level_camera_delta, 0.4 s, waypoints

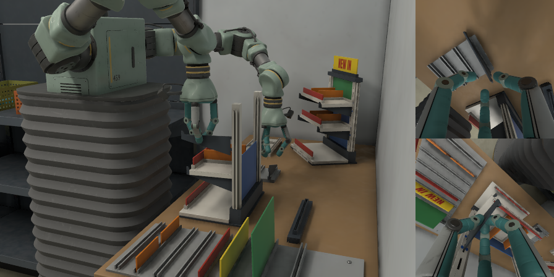R -19 272 1049, 3 100 -3, 22 2 98, 0, tips 0 -10 146, 5 4 145, -5 3 146. L 208 400 1352, 0 100 -1, 94 0 -35, 36, tips 0 26 146, 22 -13 147, -22 -13 147. Base. Camera 1260, 0 25 97, 100 0 0

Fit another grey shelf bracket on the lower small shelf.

R511499507501513501524t502525483i476485480m520479481 L500500500500500500501i500500500m500500500 B500500500
